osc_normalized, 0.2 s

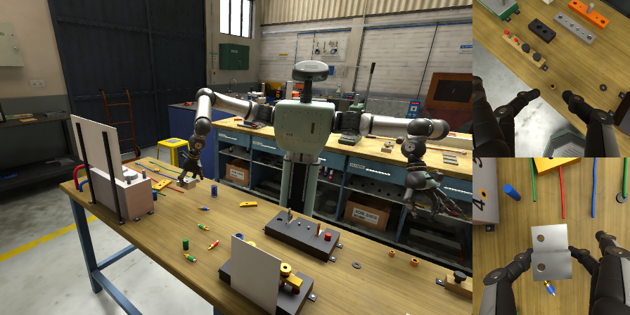R 513 -478 111, -5 -32 -94, -98 21 -2, 49, tips 0 -35 144, 23 77 145, 0 32 146, -23 87 141. L 524 494 191, 53 21 -82, 37 -93 0, 35, tips 0 27 145, 23 -102 129, 0 -26 146, -23 -102 129. Base. Camera 1442 155 655, -87 -35 -35, -38 93 2

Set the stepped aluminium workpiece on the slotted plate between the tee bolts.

[0.015, 0.158, 0.095, -0.049, -0.037, 0.227, 0.45, 0.000, 0.000, 0.000, 0.000, 0.000, 0.000, 0.000, 0.000, 0.000, 0.000, 0.000, 0.000, 0.002, 0.001, -0.001, 0.000, 0.000, 0.000, 0.43, 0.000, 0.000, 0.000, 0.000, 0.000, 0.000, 0.000, 0.000, 0.000, 0.000, 0.000, 0.000, 0.000, 0.000, 0.000]
